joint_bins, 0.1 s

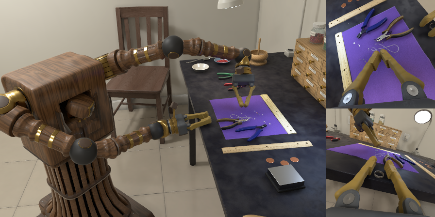R joints 67 -17 86 64 135 -36 -67, 506 331 766, 64 76 13, 76 -64 0, 22. L joints 115 22 -44 47 77 -88 67, 595 468 795, 40 -59 -70, -82 -57 0, 0. Torso joints 142. Camera 1104 -553 1434, -59 63 -50, 75 66 -6

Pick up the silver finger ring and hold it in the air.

127 127 129 126 126 129 128 57 128 128 128 128 128 128 128 1 128
